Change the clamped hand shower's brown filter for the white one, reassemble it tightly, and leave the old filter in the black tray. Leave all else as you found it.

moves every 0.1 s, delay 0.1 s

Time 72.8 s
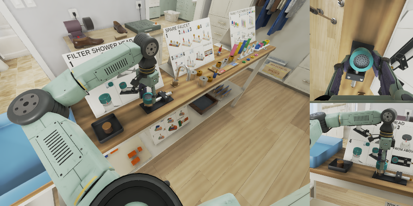C547 R491607362500600500424500565056e424566305

hold
R499500501501499500511
R499500501501494500500
R499500501500476500500
R500500500500458500500
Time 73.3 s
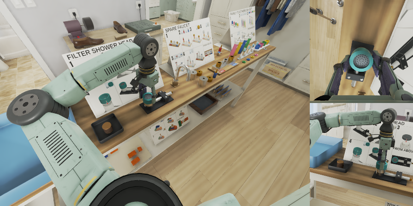C547 R490607362500600500423500563060e423566305

R501500500500449500500
R500500500500446500500
R500500500500447499500
R500500500500447499500
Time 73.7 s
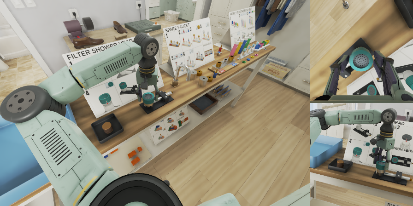C547 R491607362500600500400500501067e424561304

R500500500500447500500
R500500500500447500500
R500500500500446500500
R499500500500447500500
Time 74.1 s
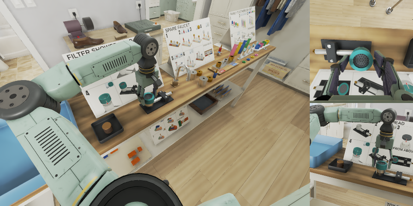C547 R491607362500600500428500431067e424556302

R500500500500447500500
R500500500500447500500
R500500500500448500500
R500499500500447500500e501496499
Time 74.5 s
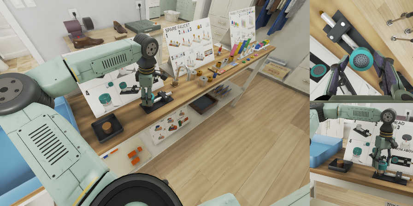C547 R491607362500600500497500400067e425550300

R500499500500447500500e500500500
R500500500500447500500e500498499
R500500500500447500500e499501500
R500500500500447500500
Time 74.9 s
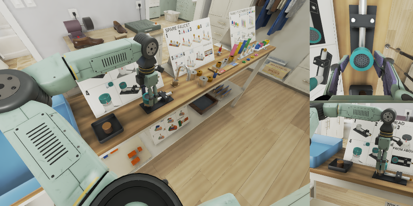C547 R491607362500600500568500427067e425548300

R500500500500447500500e500501500
R500500500500448500500e499505501
R500500500500448500500
R500500500500447500500e500500500
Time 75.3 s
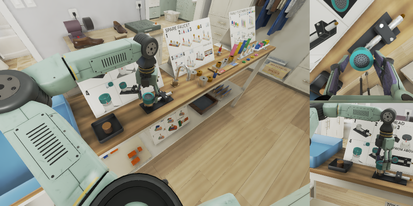C547 R491607362500600500600500496067e425549300

R500500500500447500500e500501500
R500501500500447500500e500499500
R499500500500447500500e500501501
R500500500500450500479
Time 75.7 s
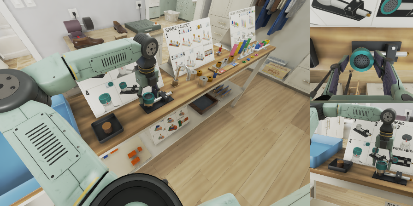C547 R490607362500600500574500567067e425548300

R500500500500466500500
R500499500500485500500
R501500499500499500500e499504501
R500500500500508500500e499506502
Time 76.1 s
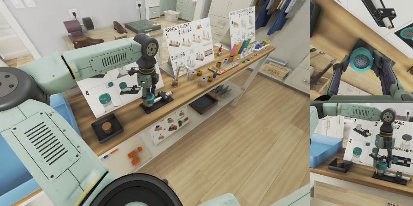C547 R490607362500600500533500594057e425546299

R500500500499525500500
R500500500500543500500
R500501500500552500500
R500501500500553500500
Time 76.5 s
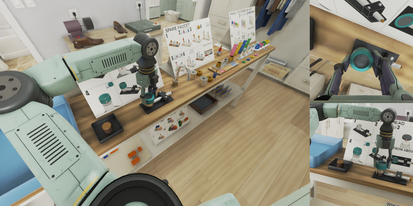C547 R490607362500600500563500577056e425550300

R500501499500553500500
R500501499500553500500
R500501499500553500500e498517504
R500501499500554500500
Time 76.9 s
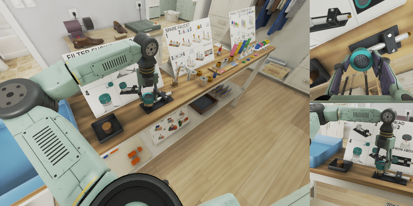C547 R491607362500600500599500512056e424556302

R499501499500553500500
R499501499500553500500
R499501499500552500500e500497499
R499501499500553501500
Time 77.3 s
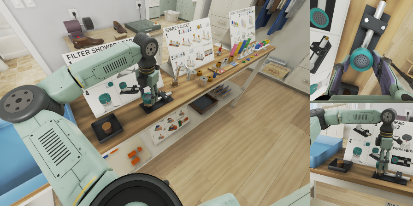C547 R491607362500600500579500439056e423562304

R499501499500554501500
R498501499500553500500e500501500
R498501499500553500500e500494498
R498501500500553501500
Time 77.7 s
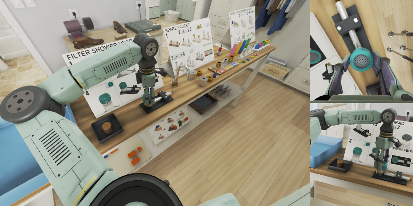C547 R491607362501600500513500401056e423562304

R498501500500553501500
R498501500500553501500e500497499
R498501500500553500500e500494498
R498501500500552500500
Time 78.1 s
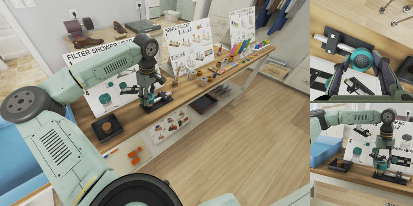C547 R491607362500600500439500420056e423561304

R498501500500553500500e499504500
R498501501501552500500e500495498
R499501501501553500500
R499501501500553500500
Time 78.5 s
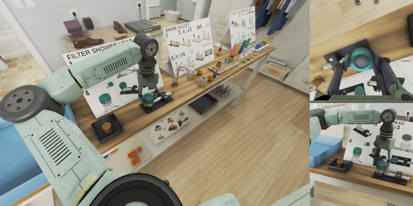C547 R491607362500600500401500485056e423561304

R499501501500553500500
R499501501500549500500
R499500501500531500500
hold
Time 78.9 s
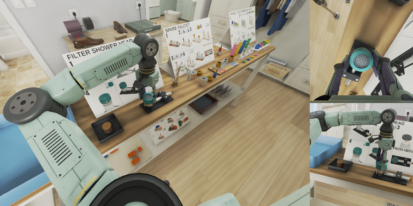C547 R491607362500600500418500557056e423564305

hold
hold
R499500501500499500511
R499500501500494500500
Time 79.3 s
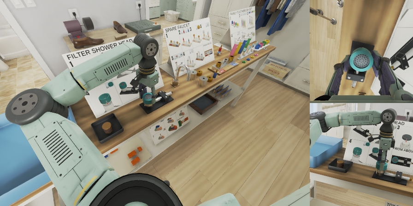C547 R491607362500600500424500566056e423565305

R499500501500476500500
R500500500500458500500
R500500500500449500500
R500500500500447500500
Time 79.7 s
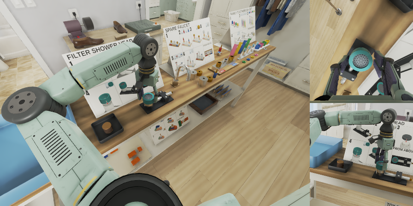C547 R490608362500600500404500529067e423563304

R500500500500446500500
R500500500500446500500
R500500500500447500500
R500500500500448500500
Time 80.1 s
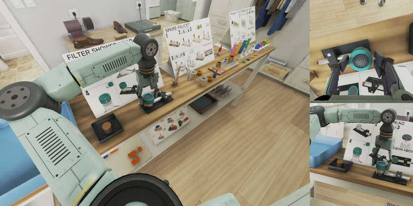C547 R490608362500600500412500453067e424558303

R500500500500447500500
R500500500501448500500
R500500500500446500500e503481494
R500500500500446500500e503485496
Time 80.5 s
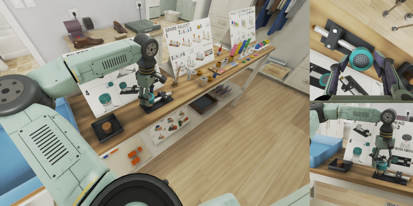C547 R490608362500600500469500405067e424552301

R500499500500446500500e500498499
R500500500500448500500
R500500500500447500500e500500500
R500500500500448500500e499503501
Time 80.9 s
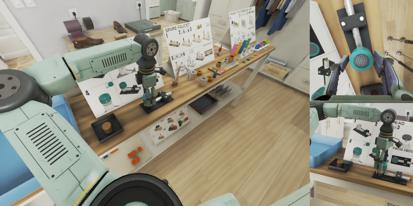C547 R490608362500600500546500411067e425548300

R500500500500447500500
R500500500500447500500e500502501
R500499500500446500500e499502500
R500500500500446500500e500499499
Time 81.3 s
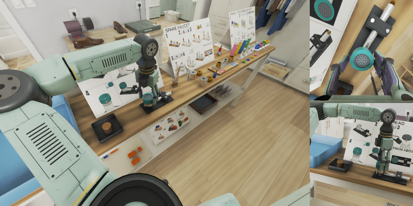C547 R491608362500600500595500469067e425548300

R500500500500447500500e500501500
R500500500500447500500
R500500500500446500500e500501501
R500500500500446500500e499503501
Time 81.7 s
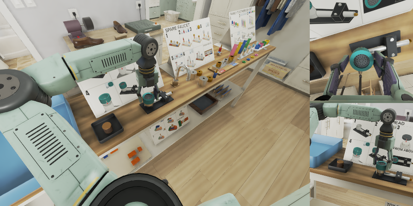C547 R490607362500600500589500545067e425548300

R501501500500448500500
R500501500500447500500e500502501
R500499500500446500500e500503501
R500500500500449500479
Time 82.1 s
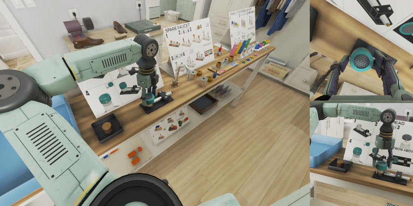C547 R491608362500600500532499595067e425548300

R500500500499466500500
R500500500500486500500
R500500500500499500500
R500500500500508500500
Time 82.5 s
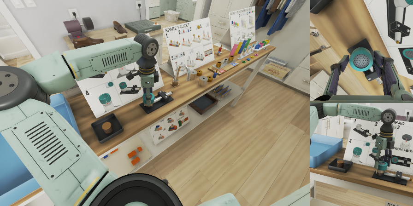C547 R491608362500600500492500600065e426546299

R500500500500525500500
R500500500500543500500
R500500500500552500500
R500500500500554500500e496519505
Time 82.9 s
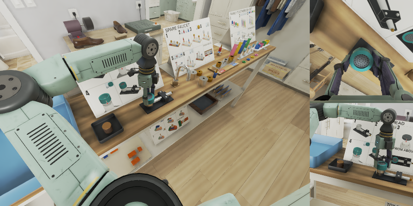C547 R491608362500600500535500594056e425549300

R500500500500554500500
R500500500500553500500
R500500500500554500500
R500500499500554500500
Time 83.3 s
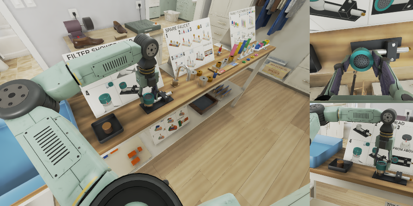C547 R491608362500600500591500541056e424556302

R500500499500554500500
R500500499500554500500
R499500499499553500500e500500500
R499500499499554500500
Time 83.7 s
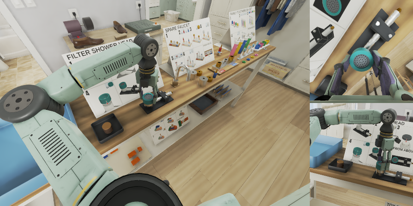C547 R491608362500600500594500465056e423561303

R499500499500555500500
R499500499500554500500e500504501
R499500499500553500500e500494498
R499500499500554500500
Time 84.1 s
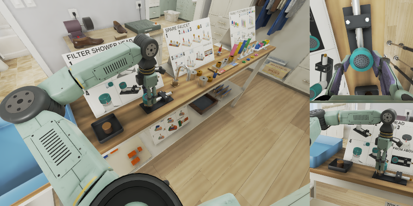C547 R491608362500600500541500409056e423562304

R499500499500554501500
R498500499500554501500e500497499
R498500500500554500500e500491497
R498500500500554500500
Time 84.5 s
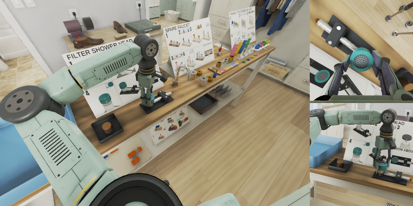C547 R491608362500600500465500406056e423562304

R498500500500554501500
R498500500500554501500e500496499
R498500500500554500500
R498500500500551500500e499503500
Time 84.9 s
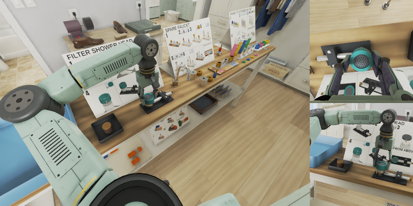C547 R491608362500600500409500460056e423561304

R499500500500543500500
R499500501501533500500
R499500501501526500500
R499500501500520500500
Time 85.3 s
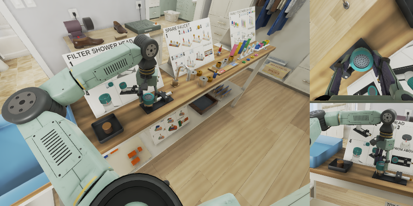C547 R491608362500600500401500515057e423563304

R499500501500512501500
R499500501
hold
hold
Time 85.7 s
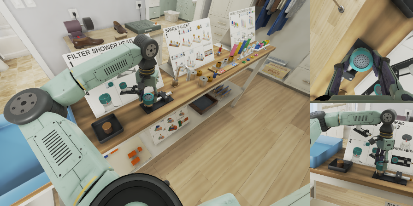C547 R491608362500600500404500529056e423564304

R499500501500508500500
R499500501500515500500
R499500501500513500500
hold
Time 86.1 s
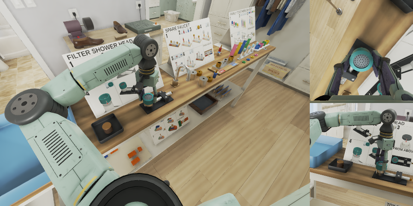C547 R491608362500600500408500539057e423565304

hold
R500500500500499500500
R500500500500499500500
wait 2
R499500500500499500524
hold
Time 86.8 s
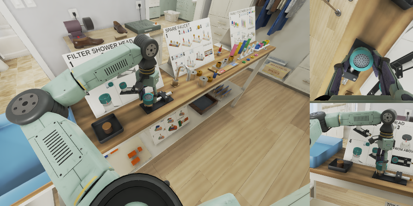C547 R491608362500600500409500542056e423565305

R499500500500500500500
R500500500500501500500
hold
hold
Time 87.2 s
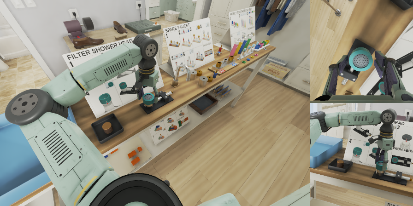C547 R491608362500600500409500542076e423565305

R500499500
R500490499e501488498
R500479499500500500520e502474495
R500469497e502471493
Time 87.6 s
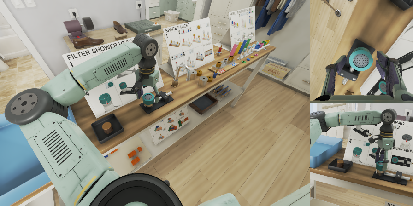C547 R491607362500600500409501542080e424564304

R500466492e502477493
R500468483
R500473475
R500481475
